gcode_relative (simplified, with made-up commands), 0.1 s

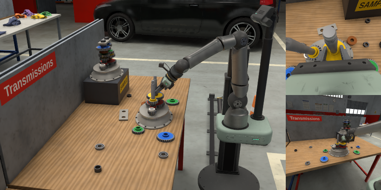R 210 -484 144, -1 -67 -74, -100 2 0, 42. Camera 1920 -252 863, -91 -16 -39, -17 99 -2

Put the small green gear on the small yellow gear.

G91 G1 X2.7 Y10.8 Z6.0 A0.3 B0.4 C-0.5 S41.7
